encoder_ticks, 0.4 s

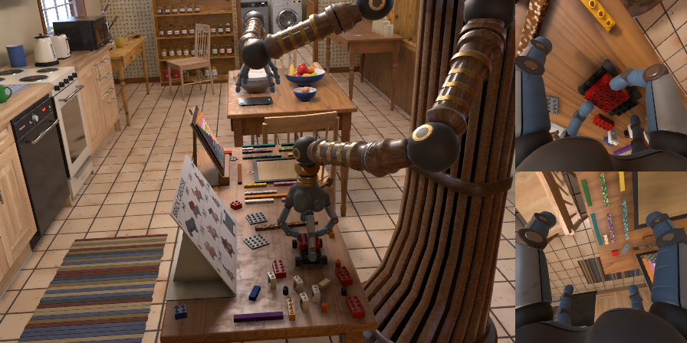R joints 29 66 79 95 -67 -102 -130, 259 -852 1075, 0 0 -100, 98 18 0, 195, tips 0 -110 179, 109 0 179, 0 109 179, -109 0 179. L joints 36 58 -115 105 52 -78 58, 502 40 811, -1 0 -100, -92 39 1, 49, tips 0 34 163, 115 0 177, 0 -34 163, -115 0 177. Torso joints 482. Base. Camera 1150 1199 1598, -36 -85 -39, -91 41 -4
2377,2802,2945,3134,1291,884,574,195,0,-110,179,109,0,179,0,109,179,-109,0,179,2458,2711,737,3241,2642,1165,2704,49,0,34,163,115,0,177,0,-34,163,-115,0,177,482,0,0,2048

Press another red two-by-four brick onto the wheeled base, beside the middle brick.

2376,2802,2944,3133,1290,885,576,195,0,-110,179,109,0,179,0,109,179,-109,0,179,2457,2704,733,3227,2637,1174,2698,34,0,29,161,115,0,177,0,-26,159,-115,0,177,481,0,0,2048
